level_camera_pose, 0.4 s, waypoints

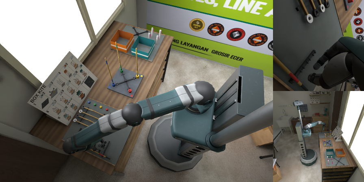R -242 1011 153, 32 85 -42, 47 24 85, 4, tips 15 33 124, 16 60 125, 6 44 74. Base. Camera 1076, -3 88 48, 100 3 0
R440753288532585458547524585004t500500500i500500500m500500500 B500500500

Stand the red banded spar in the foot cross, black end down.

R439753289532585458547524585004i500501500m500499500 B507500530
